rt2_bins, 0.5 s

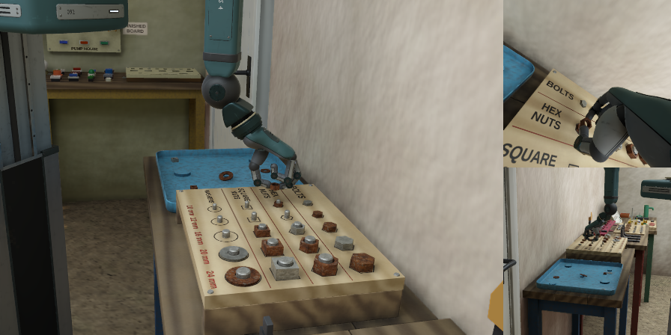R 529 113 105, 4 -5 -100, 96 28 2, 6, tips 18 31 106, 18 61 108, 7 44 65. Base. Camera 817 -826 486, -32 89 -32, 93 36 5

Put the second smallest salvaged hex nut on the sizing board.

0 160 89 119 129 127 103 255 127 128 128 128 128 128 128 129 127 128 128 128
